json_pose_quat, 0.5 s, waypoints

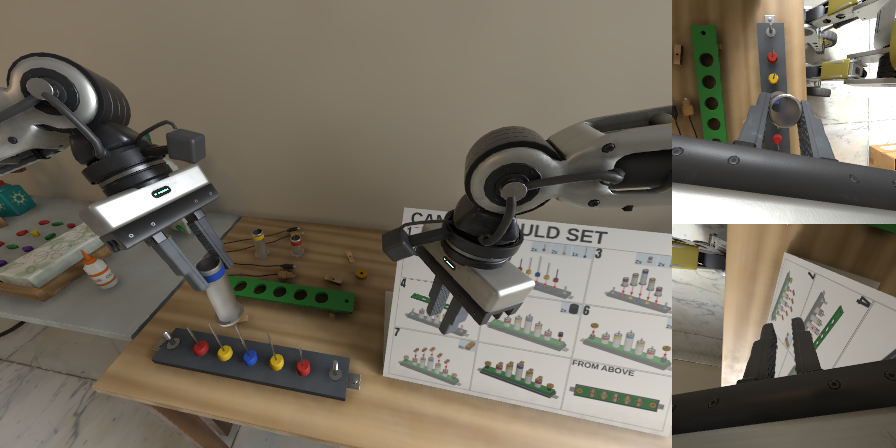R 347 -54 960, 0 0 -100, 82 58 0, 18. L 275 242 1026, -5 -43 -90, -99 12 0, 29. Base. Camera 124 27 1246, 78 25 -58, 30 -95 0
{"right": {"position": [0.347, -0.054, 0.960], "rotation": [0.000, -0.460, -0.888, 0.000], "gripper": 0.018}, "left": {"position": [0.275, 0.242, 1.026], "rotation": [0.165, 0.646, -0.730, 0.150], "gripper": 0.029}, "base": [0.000, 0.000, 0.000]}

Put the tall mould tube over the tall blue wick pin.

{"left": {"position": [0.276, 0.242, 0.938], "gripper": 0.000}}
